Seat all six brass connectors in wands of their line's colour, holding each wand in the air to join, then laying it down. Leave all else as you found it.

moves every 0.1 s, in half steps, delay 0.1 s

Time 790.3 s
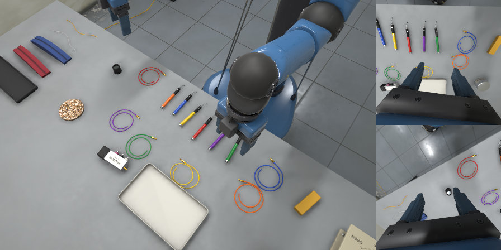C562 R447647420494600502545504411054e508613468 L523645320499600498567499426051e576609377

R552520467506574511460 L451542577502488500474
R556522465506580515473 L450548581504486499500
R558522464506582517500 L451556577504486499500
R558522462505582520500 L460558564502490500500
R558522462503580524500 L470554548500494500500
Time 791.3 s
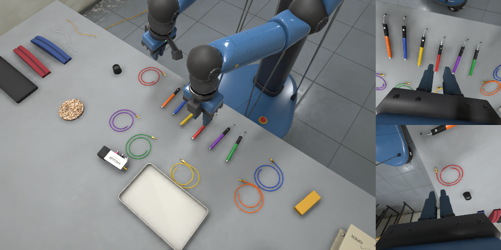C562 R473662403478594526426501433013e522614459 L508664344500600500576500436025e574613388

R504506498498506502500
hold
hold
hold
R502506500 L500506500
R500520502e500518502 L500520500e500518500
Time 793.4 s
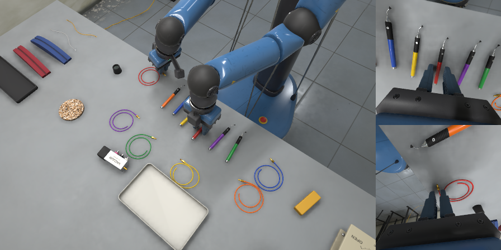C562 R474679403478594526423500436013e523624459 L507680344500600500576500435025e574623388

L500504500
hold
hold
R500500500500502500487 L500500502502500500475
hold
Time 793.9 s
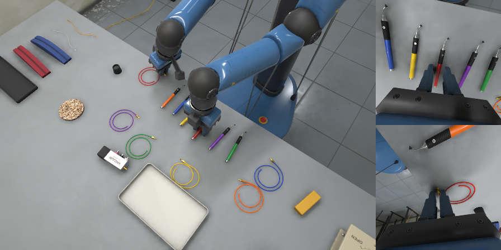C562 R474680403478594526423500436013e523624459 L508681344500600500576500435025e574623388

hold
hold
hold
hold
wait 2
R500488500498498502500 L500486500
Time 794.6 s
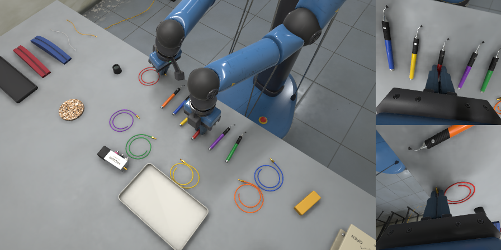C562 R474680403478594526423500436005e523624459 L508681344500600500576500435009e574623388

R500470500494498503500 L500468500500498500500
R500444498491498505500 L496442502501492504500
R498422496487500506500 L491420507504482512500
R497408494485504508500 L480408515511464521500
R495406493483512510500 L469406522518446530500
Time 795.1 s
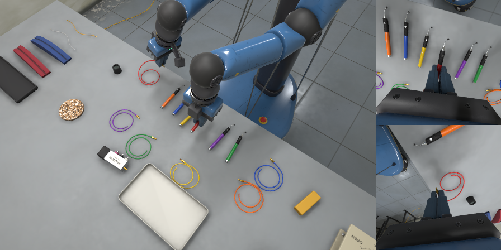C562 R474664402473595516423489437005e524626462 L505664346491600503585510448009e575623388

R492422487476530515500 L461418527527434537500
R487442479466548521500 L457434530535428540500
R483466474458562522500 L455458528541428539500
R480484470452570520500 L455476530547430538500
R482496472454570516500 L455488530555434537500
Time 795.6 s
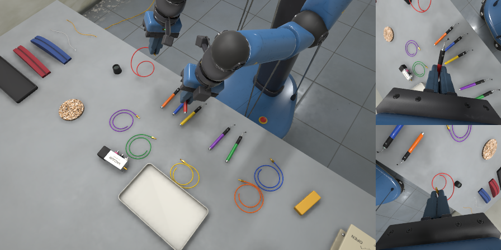C562 R470650397462593502410463478005e525626463 L495649352455588514589544510009e579625389

R485498476457562514500 L457492530561438534500
R488498481467546510500 L457492530565444532500
R492498487476530505500 L459492529569448531500
R497500494488516502500 L461490527575454531500
L461490527579460530500
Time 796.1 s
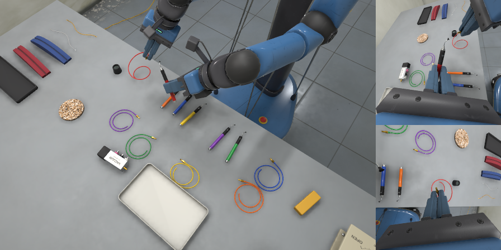C562 R467650392453588493416457532005e526627464 L482646361419553526547532582009e590630396

L461490527582466528500
L463490527584474527500
L465490527586480525500
L465488527588488525500
L467488526588496525500
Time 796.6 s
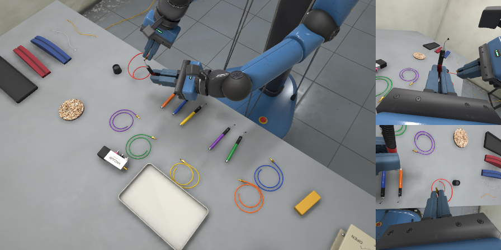C562 R467650392453588493416457532005e526627464 L473643368405512530526473593009e592631399

L469488524588502525500
L473488522581508522500
L476488519569512519500
L484492514548510516500
L491494507530506510500
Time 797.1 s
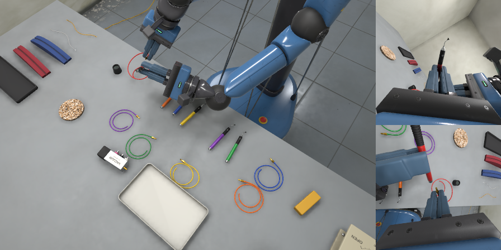C562 R467650392453588493416457532005e526627464 L465640374409468528542423548009e581627395

L496496502515504504500
R500498500
hold
hold
R497496494502500502500
R497492490504500501500
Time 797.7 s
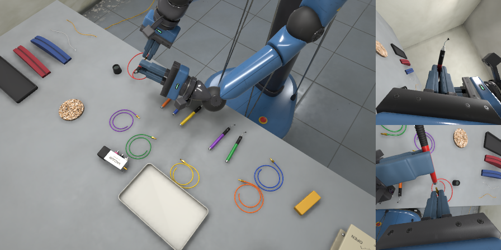C562 R467650392453588493416457532005e526626463 L464640375411465527544421542009e579626395

R498492488504500499500
R498494488
R500492484
R499486480 L500498502
R499484476
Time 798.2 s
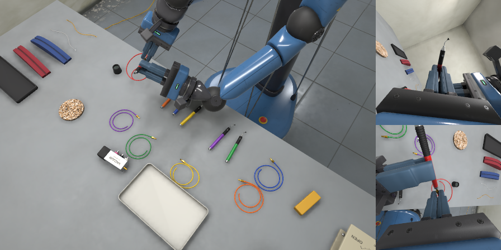C562 R466648389453588496416456531005e524624459 L464640374410465527544421542009e579626395

R498484472
R499486476
R500490486
R501496496
R503502506
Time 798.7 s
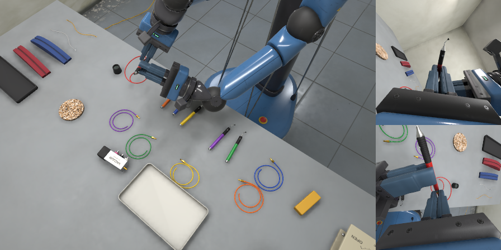C562 R466646386453588498416456531005e524623457 L464639373410464526544421543009e579626395

R501504510
R502504512
hold
R501502504
hold
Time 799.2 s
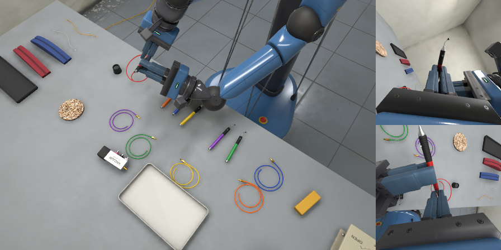C562 R466647388452588495416456531005e525625459 L464640375411465528544421542009e579626395

hold
hold
hold
R501502504500502500511
hold
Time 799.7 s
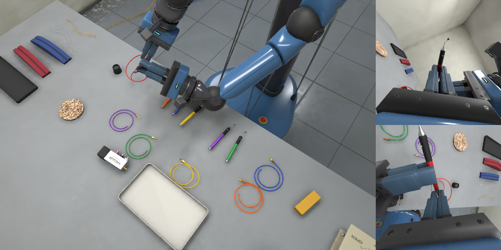C562 R466647388452588495416456531005e525625459 L464640375411465528544421542009e579626395

hold
hold
hold
hold
R504496503500498500500 L502494500
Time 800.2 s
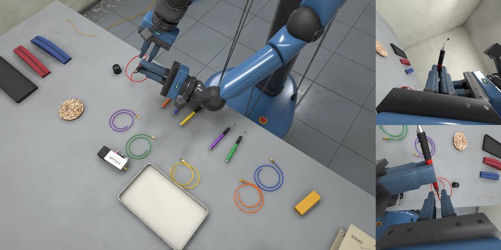C562 R466648389452588495416456532016e525625460 L464640375410465527544421542009e579626395

R511490511502498500500 L504484498496500501500
R515490510508488497500 L515476488485496496500
R516500500514472496500 L531472474469490492500
R519510488523454493509 L551478457448488487500
R523518479533436492500 L567494441429488483500
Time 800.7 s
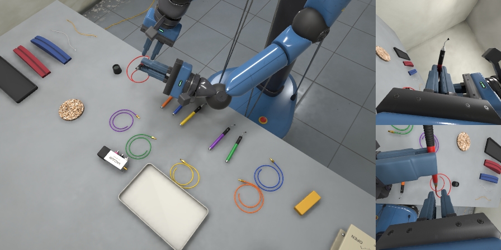C562 R470647390455589495411456515016e525625460 L469635371408474529538428558009e589630397

R525524475535424489500 L576508430417490481500
R527526472535418487500 L579514427413496479500
R527524472535416487500 L583512427410504477500
R527524472531414488500 L585514426410510477500
R527524474528412486500 L585514426412518477500
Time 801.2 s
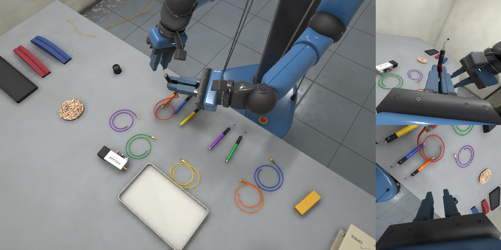C562 R477654382468595497426473438025e524622454 L491637351406516529527487595009e597631396

R527524474526412486500 L585512426414526475500
R527524472522412485500 L587512424416532475500
R527524472520412485500 L587512426418540472500
R527524472518410486500 L589510424420546472500
R527524472514408486500 L589508424422550472500
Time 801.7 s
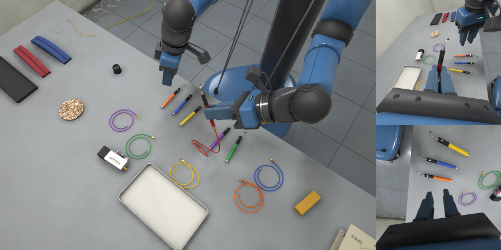C562 R483660376482598498489496401025e523619449 L512640333420555524551544574009e596629387

R527526474510410485500 L591508424423554470500
R527530474508412485500 L591508422427556467500
R523536477506422487500 L591506422431562465500
R518544482503436490500 L591506422435566462500
R511540489501458492500 L593506421442570457500
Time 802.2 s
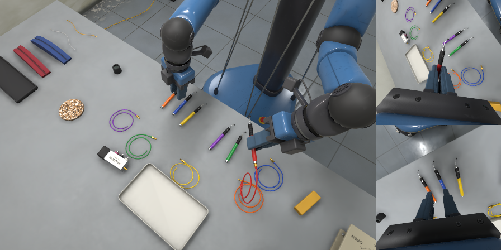C562 R490668368496600500565502424025e521615443 L538642311449586506586551500009e595624375

R505522495499480496500 L593504421452572454500
R502508500500492500500 L586510430464570452500
L573524442476562455500
L551546459489548463500
R500498500 L526572483499530476500
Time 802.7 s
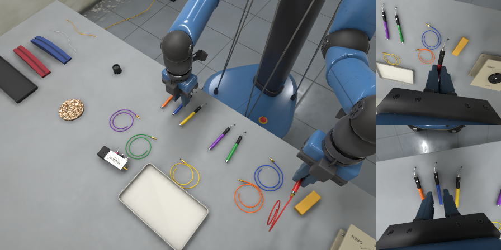C562 R492674367500600500580500440025e520613442 L562645291486598490575504434009e594620367

L506590501506516485500
L493600511511508493500
L490598513512504496500
L490592515508502499500
L492574513506500499500
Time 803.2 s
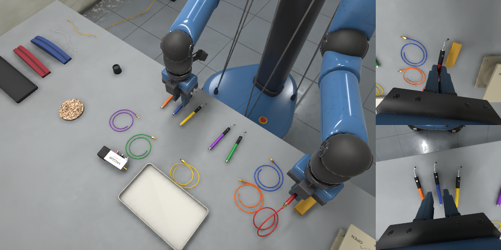C562 R492674367500600500580500440025e520613442 L564672291498600498564499423009e593620367

L493550509
L497526504
L498510502
L500502500500500500516
hold
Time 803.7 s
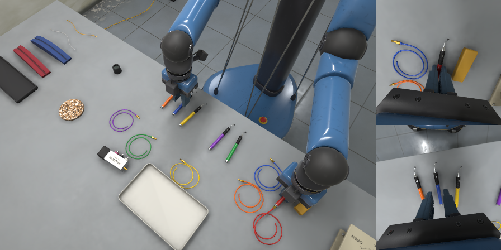C562 R492674367500600500580500440025e520613442 L563681292499600499564500423009e593619367

hold
hold
L500500500
hold
hold
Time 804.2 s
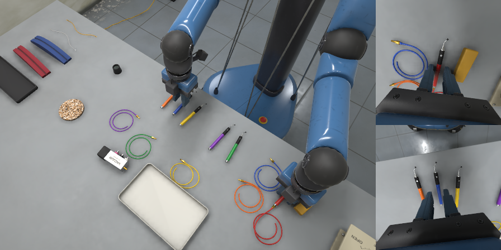C562 R492674367500600500580500440025e520613442 L563682292499600500564500423025e593620367

hold
hold
hold
hold
hold
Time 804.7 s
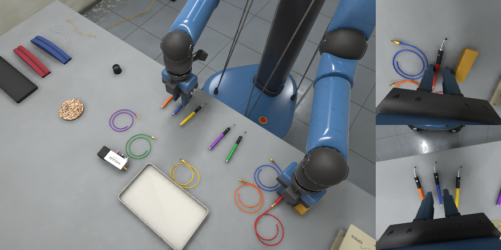C562 R492674367500600500580500440025e520613442 L563682292499600500564501423024e593620367

hold
hold
hold
L500498500
L500488500
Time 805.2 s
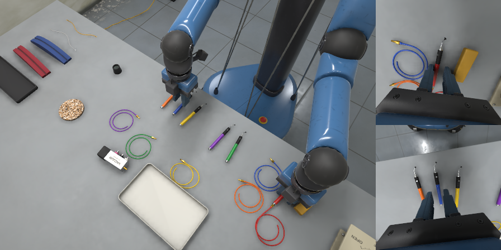C562 R492674367500600500580500440025e520613442 L563682292499600500564501423025e593620367

L500476500
L501456504498494498500
L499442508496484499500
L498450516494468497500
L497466527491450495488
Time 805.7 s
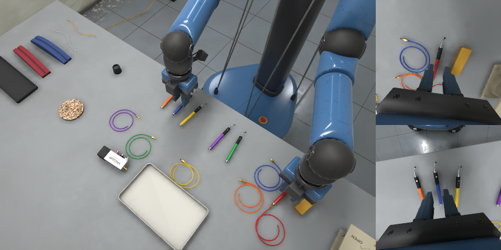C562 R492674367500600500580500440025e520613442 L563671293500600497571498429025e593621370

L498484533489432493500
L497496537485422494500
L497500539481420496500
L495500539478418499500
L495500539476418501500
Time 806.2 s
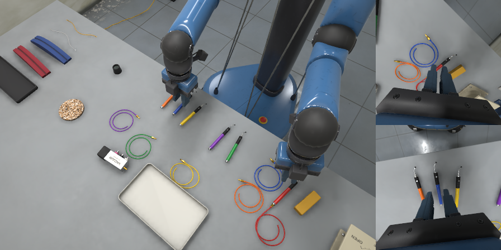C562 R492674367500600500580500440025e520613442 L562668302509599487598489482013e593625379

L497502539476420503500
L496512535476428505500
L498524531479440507500
L499526522485456506500
L500520512490474503500
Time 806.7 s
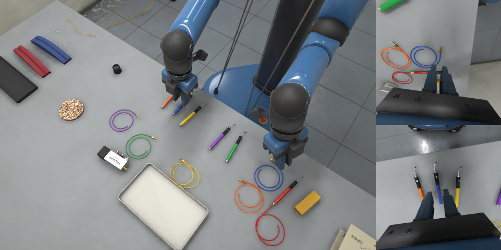C562 R492674367500600500580500440025e520613442 L561671312519595475586496552013e595630391

L499510506496488501500
R500500500 L500502502498496500500
L500500500
L500500500
R500500500 L500502500
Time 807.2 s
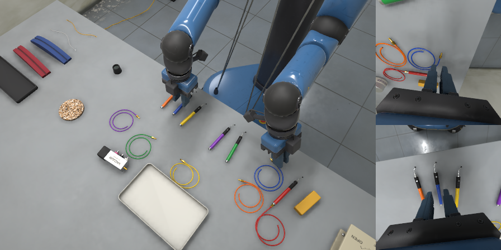C562 R492674367500600500580500440025e520613442 L561674313521594473578500562013e596630393

R500510500500502500500 L498510502500502500500
R500522500 L499520506500504500500
R502526500500502500500 L499526508502506500500
R502526500 L499526506
R500518500498502500500 L500518502500502500500
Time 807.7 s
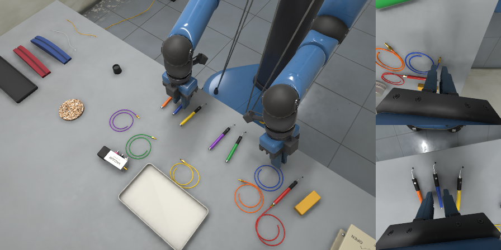C562 R492679367500600500579500439025e520613441 L561678314520594473580500560013e596631394

R500510500 L500510500
R500504500 L500504500
hold
hold
R500500500500500500475 L500500500500500500487
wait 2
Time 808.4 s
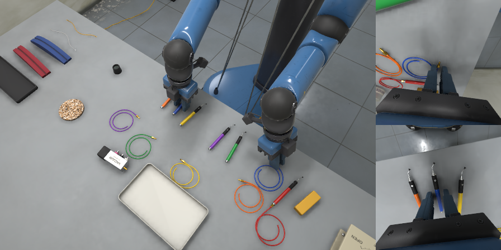C562 R492681367500600499579500438025e520613441 L561680314520594473581500559013e596631394

hold
hold
hold
hold
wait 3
R500484500 L500486500
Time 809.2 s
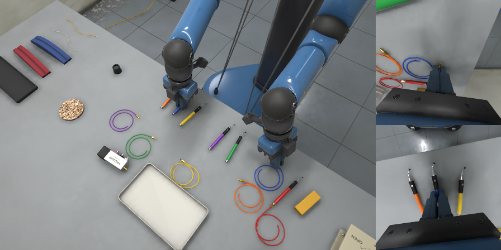C562 R492681366500600499579500438009e520613441 L561680314520594473581500559005e596631394

R500466500500498500500 L500466500
R500440498495492507500 L500438500
R499418494488486516500 L500416502
R499414490478472533500 L491404507498500502500
R498422484472458548500 L474402514497498504500
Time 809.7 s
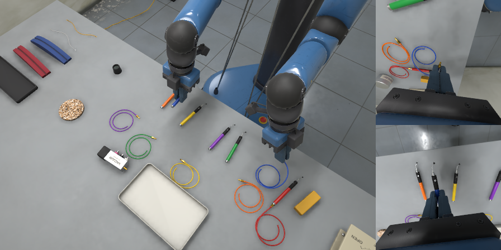C562 R492664365487599489585505448009e524618447 L560663315519594472581501559005e595630393

R497444480470450562500 L445416525495498507500
R497466478471450574500 L418438539491498509500
R497482478474452580500 L400466549488496514500
R499484478479456583500 L388486553488496516500
R502484482485462587500 L386498555488496518500
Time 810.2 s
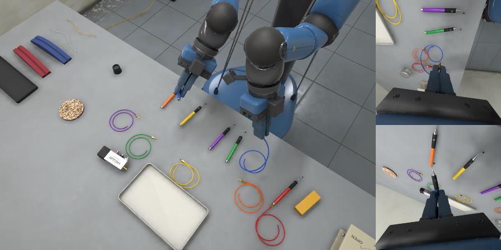C562 R491655359442566452581556480009e536628466 L537648326511593464578515561005e586628393

R504484483489470588500 L392500552488496518500
R506484485490478582500 L405500545490498515500
R508486487493484573500 L420500537492498513500
R511488489497488571500 L431500531494498513500
R511488489497494569500 L449500525495500509500
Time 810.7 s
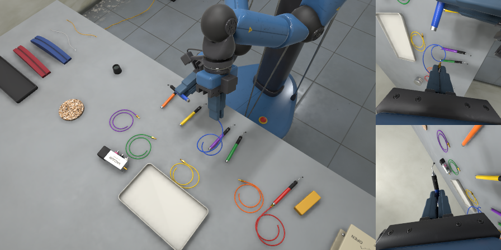C562 R492651356424516437531594487009e539631472 L515648337501590456574529561005e580627396

R511486491497498567500 L464500519495500507500
R511486493497500555500 L479498511
R507490495497502539500 L492498503
R504494498499502520500 L498500500
R502496500499502508500
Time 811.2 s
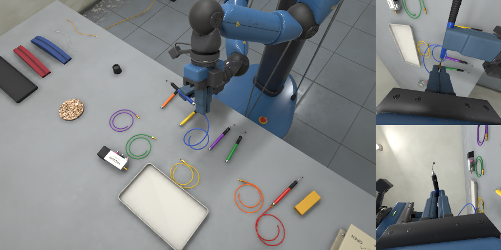C562 R494648354426476437482597484009e539628464 L507648340497588453572534560005e577626398

hold
R500500500500500500500
R500500500
hold
hold
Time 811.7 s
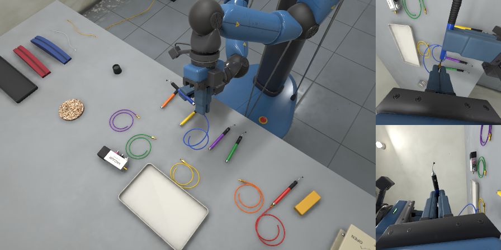C562 R494648354426475437481597484009e539628463 L507648340497588453572534560005e577626398

hold
hold
L499498504498498498500
L497496506493498495500
L495498507
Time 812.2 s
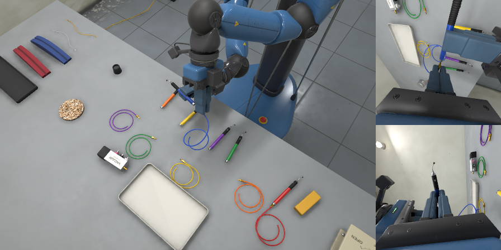C562 R494648354426476437481597484009e539628463 L507648341499588452572534560005e576626398

L493500509
L490500513
L486500520
L483498522
L481498525
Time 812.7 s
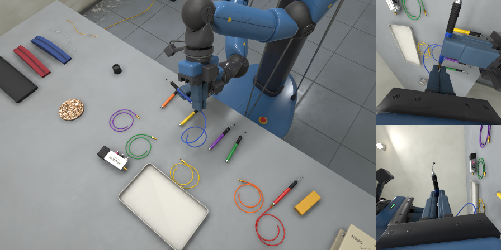C562 R493648355425475438481597484009e539628464 L505648343501586449572534560005e574625399

L483498522
L490498513
L499498504504502503500
L505496495
L507498493
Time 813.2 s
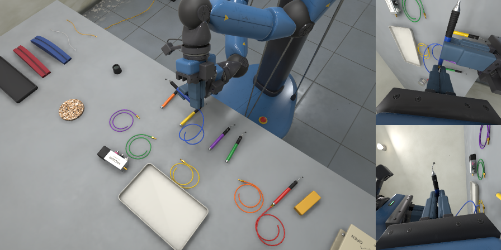C562 R493648355425476438481597484009e539628464 L504648344501586450572534560005e574625399

L509498491
hold
hold
hold
hold
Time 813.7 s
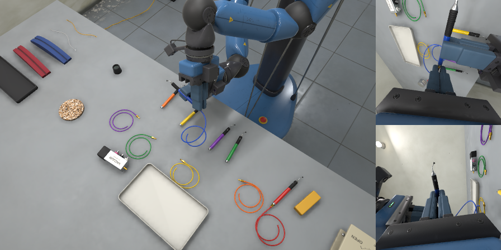C562 R494648354427475437481597484009e539628463 L505648343500587451572534560005e575625399

L502500498500500500511
hold
hold
hold
L504498498
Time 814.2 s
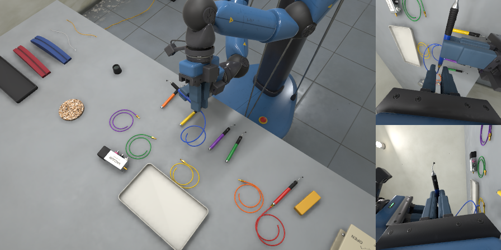C562 R494648354426476437481597484009e539628463 L506648343499587451572534560016e575625399

L512496486
L527494472
R498488502500498498500 L546492452
R496476502499498494500 L560488436
R485462510499500480500 L555488440500502498500
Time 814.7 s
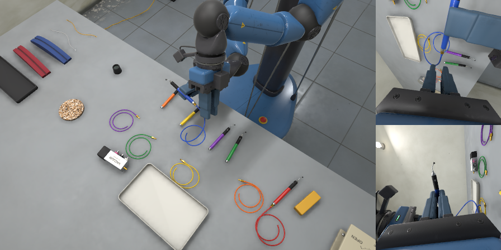C562 R494646354426477437483597484009e539628464 L513646334500587451572534560016e578626397

R472450516501498464500 L540492452499506496500
R463456523500496452500 L518498471503514494500
R459476527497500444500 L491506493505524491500
R457492528498504440500 L474510503507532489500
R455500530500506436500 L465514509508544485496
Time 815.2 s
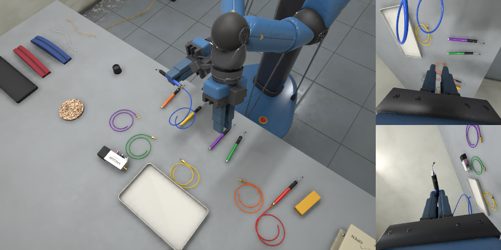C562 R483637361424512436529594483009e538632477 L517646326497589455584527548016e580626393

R454510532499510430500 L455520510510558483500
R452516534500516425500 L445524513512568480500
R449516541504526419500 L439526514512576480500
R447516545507532414500 L433526515512584482500
R446516547511540414500 L432528517510590485500
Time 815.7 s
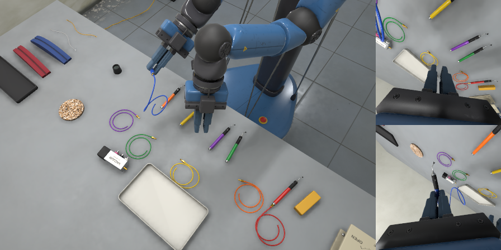C562 R471640370437558448576559474009e534631474 L504652329489594467599509494012e575623390

R446512549515548417500 L432528517507592489500
R446510551520554423500 L432528517505592493500
R448510551525556428500 L432526517503590496500
R454518548530554438500 L432526517500592500500
R461530539530548450500 L432528517499592504500
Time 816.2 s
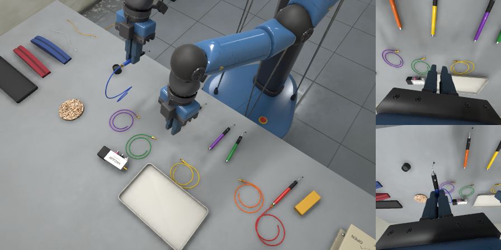C562 R455644385484598486577504436009e509617453 L483661334477597489553503415012e564615383

R479554523522534467500 L433530515497590508500
R493578509512520482500 L435532514495586511500
R504594498505508495500 L449540513495570511500
R509598491 L463542511495552511500
R511596489 L480530505497530506500
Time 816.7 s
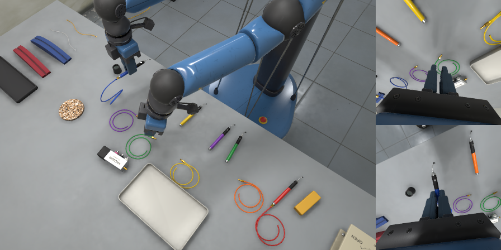C562 R453666387499600500565500424009e504612449 L468671338467594506484501401012e554605377

R509588491498500500500 L492514501498512502500
R507564493 L498504500498502502500
R505540495
R504518498
R502504500500500500516
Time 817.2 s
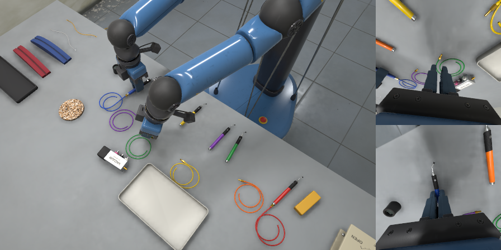C562 R455681385499600499565500424009e504611448 L466673338466594507479500402012e553604376

hold
hold
hold
hold
R500500500
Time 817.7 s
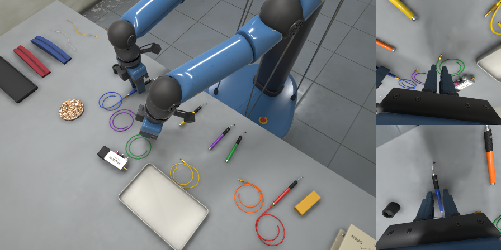C562 R455681385500600499565500424025e504611448 L467673338466594507479500402012e553604376

hold
hold
hold
hold
hold
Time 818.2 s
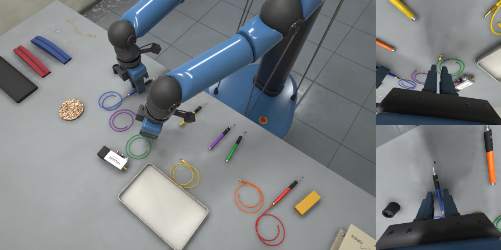C562 R455681385499600499565500424025e504611448 L467673338466594507479500402012e553604376

hold
hold
hold
hold
hold
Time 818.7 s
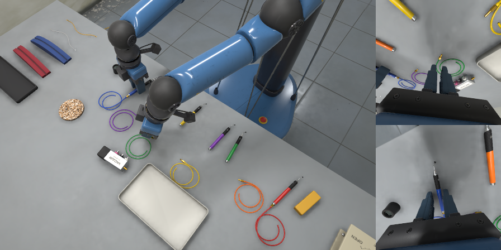C562 R455681385500600499565500424025e504611448 L467673338466594507479500402012e553604376

hold
hold
hold
hold
hold
